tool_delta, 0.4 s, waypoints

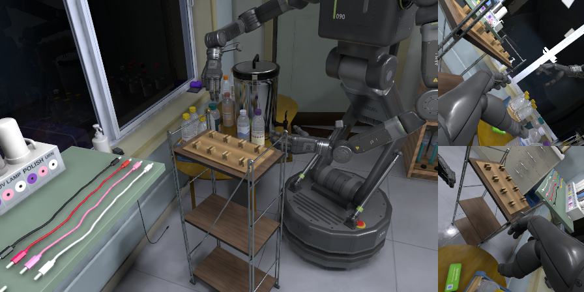R -36 467 1212, -1 100 1, -18 1 -98, 63, tips 15 8 124, 24 85 125, 6 85 126, -10 40 66, -22 39 59. L 219 571 1057, -50 -5 87, 86 7 50, 96, tips 15 10 124, 21 -103 125, 4 -104 126, -13 -104 122, -28 -103 103. Base. Camera 1278, -3 51 86, 100 6 0

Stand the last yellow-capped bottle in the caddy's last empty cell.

R500501502500500500501t500500500i500500500m500500500r500500500l501500500 L500500500500500500499t500501500i500500500m500501500r500501500l500499500
